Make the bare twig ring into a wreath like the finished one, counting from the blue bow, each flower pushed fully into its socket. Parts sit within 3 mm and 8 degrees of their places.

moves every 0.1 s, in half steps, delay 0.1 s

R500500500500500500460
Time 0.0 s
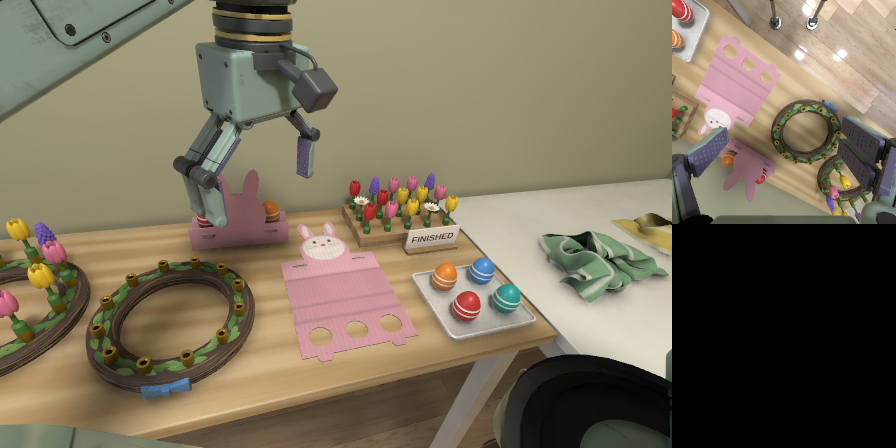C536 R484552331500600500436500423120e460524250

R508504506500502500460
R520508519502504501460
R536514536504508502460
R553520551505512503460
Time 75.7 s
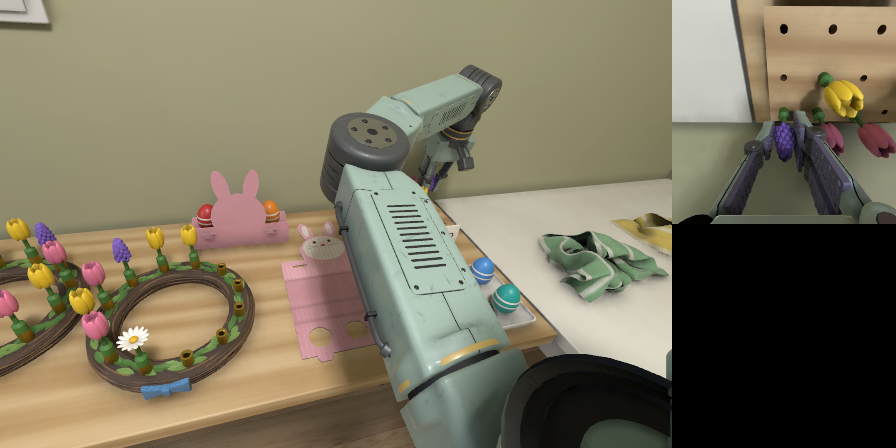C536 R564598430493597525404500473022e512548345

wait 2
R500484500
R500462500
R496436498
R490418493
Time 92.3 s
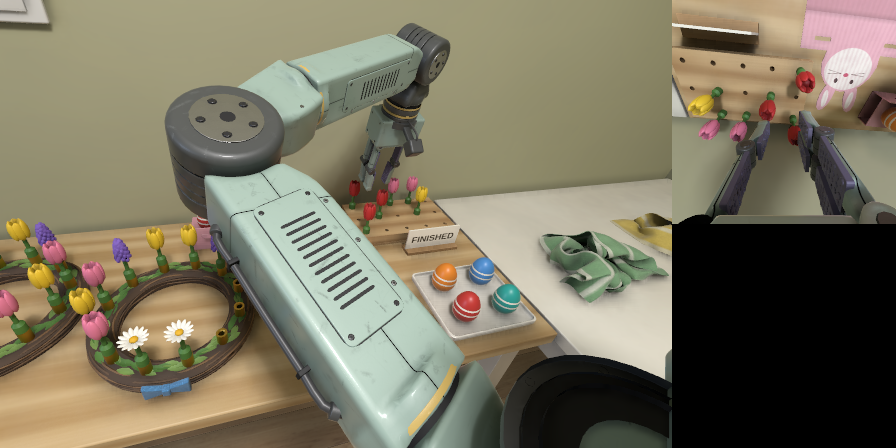C536 R531583411491597523405499468035e484538327

R546504561503508499500
R531504545
R521506530
R508504515
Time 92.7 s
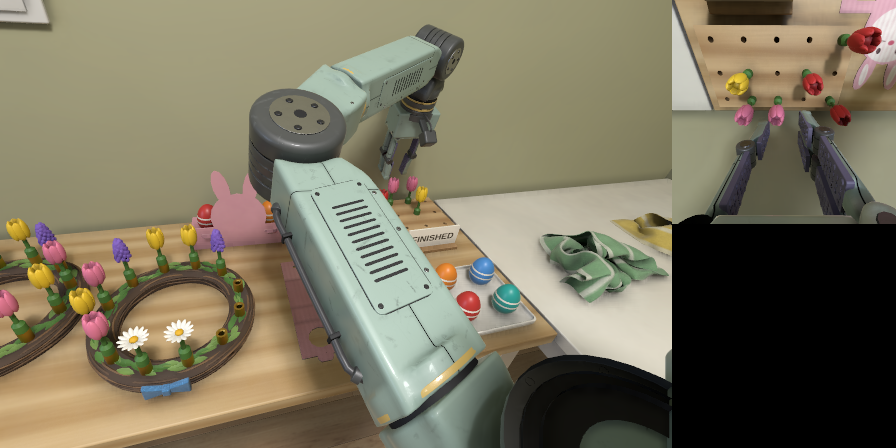C536 R541584422493597524404500473035e494540335

hold
R498500499
hold
R500502500
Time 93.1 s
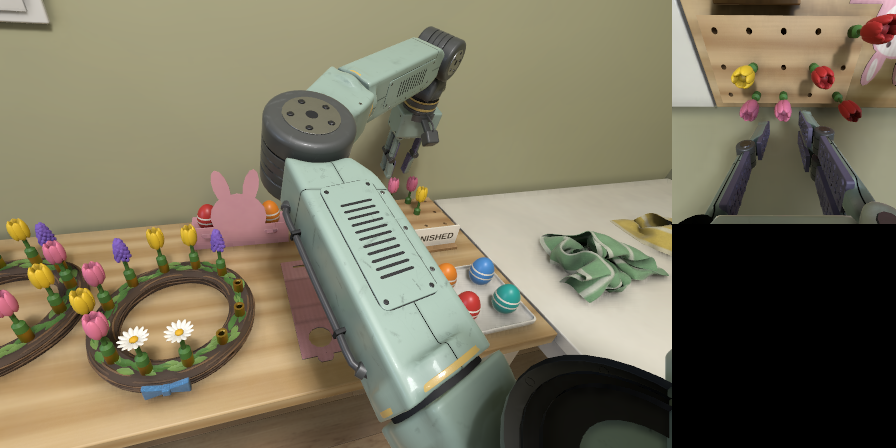C536 R541584424493597525404500473035e495540335

R500510500
R498520499
R498534499
R497542501
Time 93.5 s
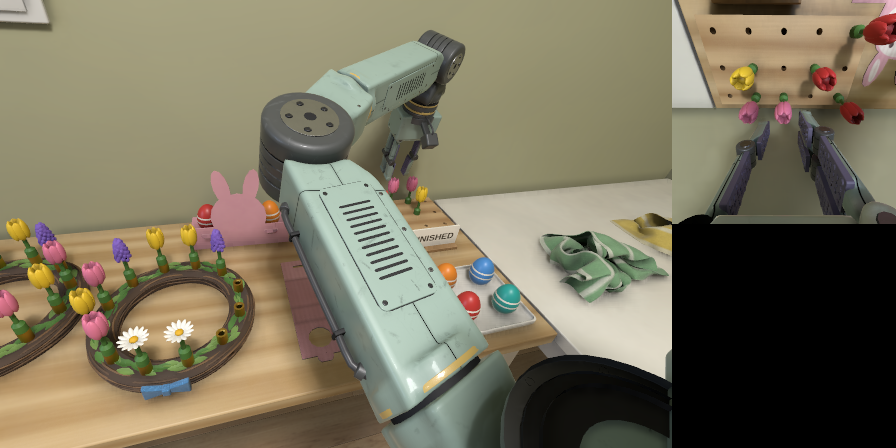C536 R541588423493597525404500473035e494542335

R499542502
R500536500
R501528498
R500520500500500500486
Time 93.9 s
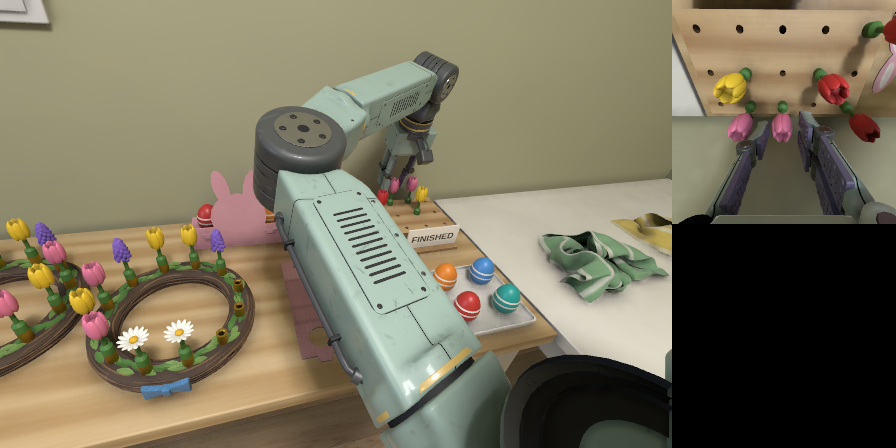C536 R541596424493597525404500473035e492546336

R500510500
R500504500
hold
hold
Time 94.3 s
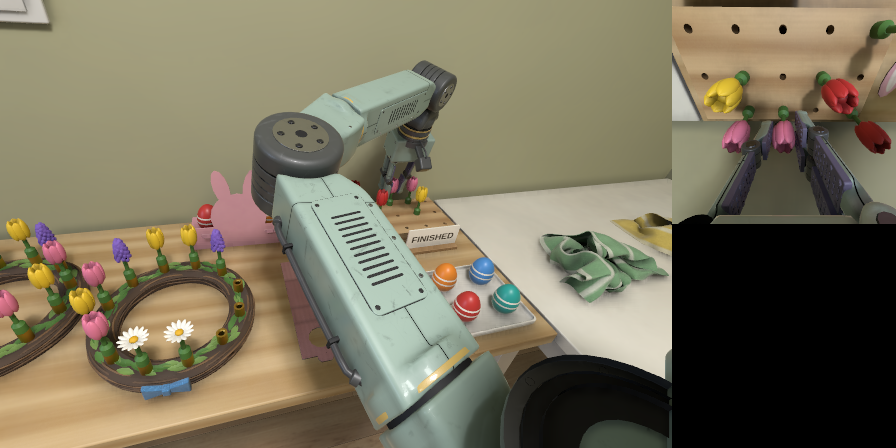C536 R541597424493597525404500473024e492546336

hold
hold
R500484500
R500464500
R497436496
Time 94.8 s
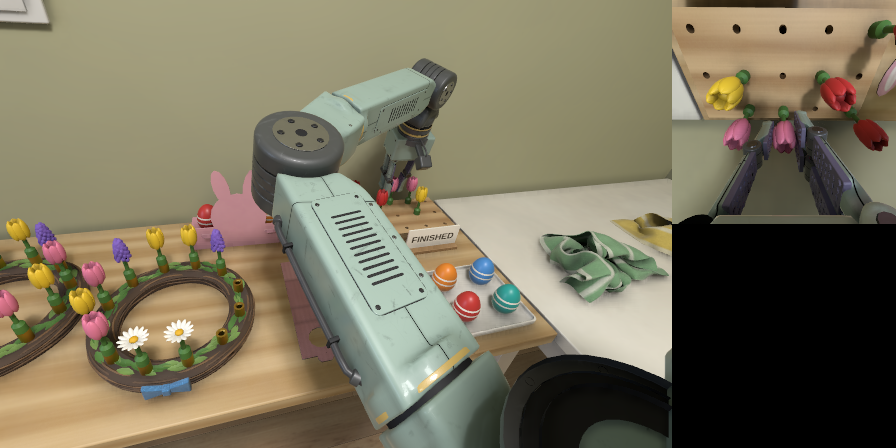C536 R541594424493597525404500473024e493545336

R492416489
R477408470
R462414450500498500500
R447432431500494500500
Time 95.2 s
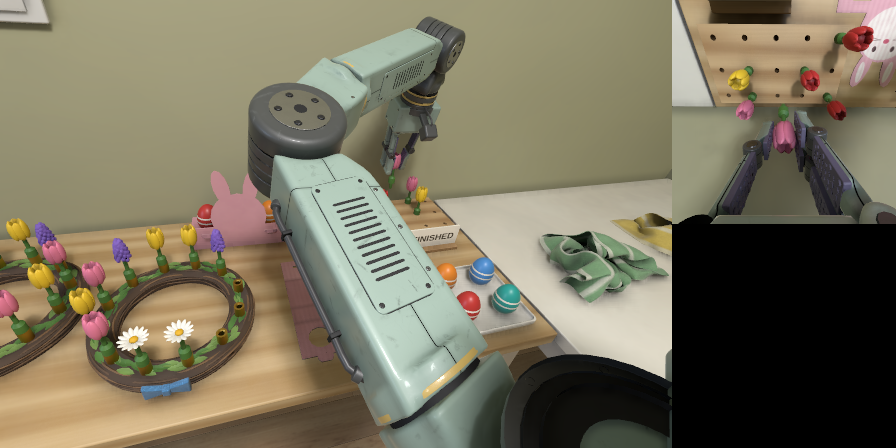C536 R535574416493596525404500472024e490536330

R438454418500492500500
R435476411498488499500
R430488407498484499500e428492424
R428496406497482501500e434498422
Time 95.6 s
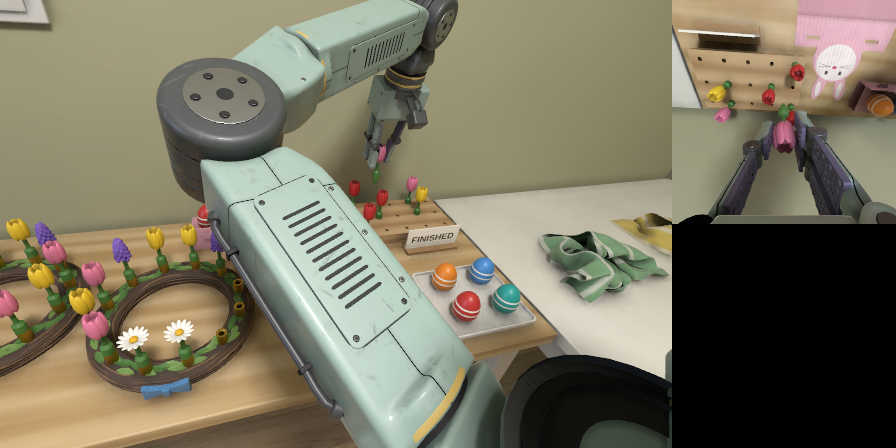C536 R522569397491596525407500463024e475531315

R428500406497480501500
R429502404498478499500
R428502403498476499500
R428502403498476499500
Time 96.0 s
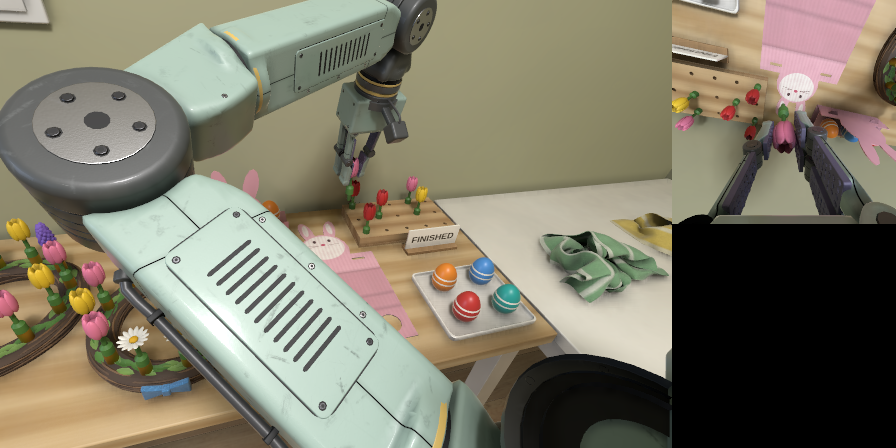C536 R509569380487596524413501451024e463531296

R428504403498474499500
R429506404498474499500
R430506407497476501500
R428510406497478501500
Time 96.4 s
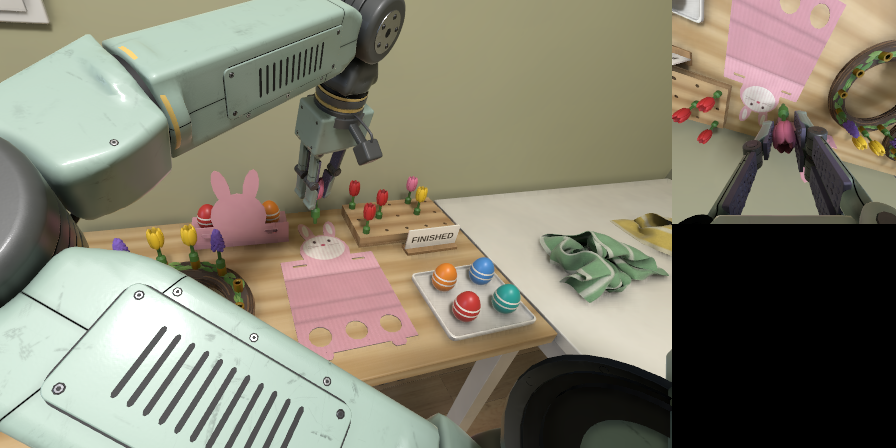C536 R494570361483596521423500437024e456532275

R428512403498478499500
R428516406498482499500
R430520407498484499500
R431530410498486499500
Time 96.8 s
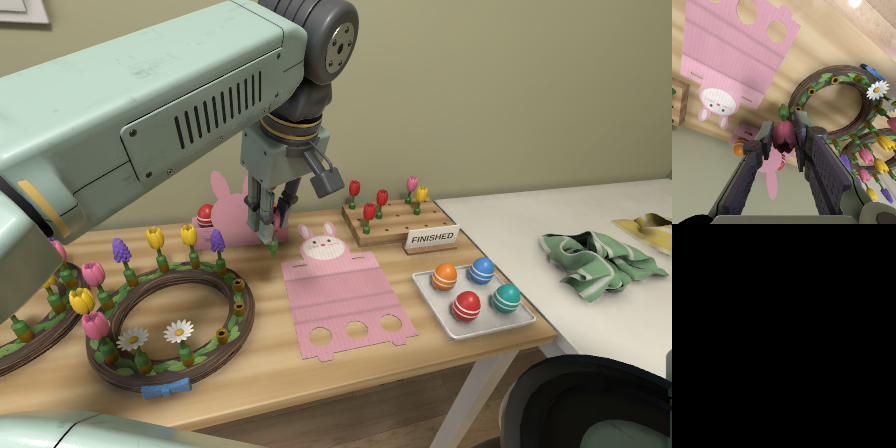C536 R479573341481596518432501427024e452539252

R436536417498490499500e509530393
R448544429e521514401
R463546448499498502500e518516424
R479544471
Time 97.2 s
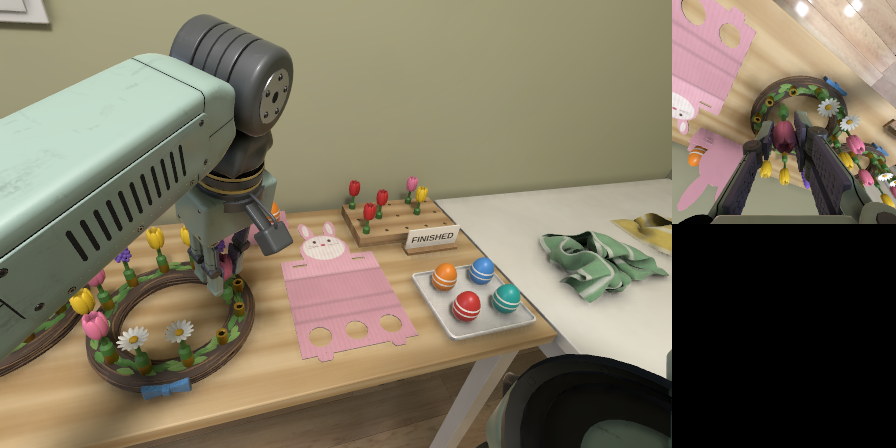C536 R469581326480597517435500424024e455544232

R489536486
R496522496
hold
R500500500
